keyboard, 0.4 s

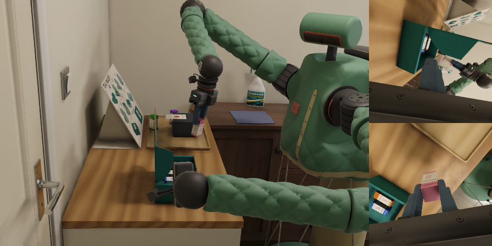R 73 489 1421, -15 99 6, 64 6 76, 28. L 0 524 998, -17 37 91, -7 -93 36, 0. Camera 647, 1 33 94, 100 -4 0

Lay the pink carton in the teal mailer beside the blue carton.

R> a18 f3 s93 i4 q14 j7 x1 L> d1
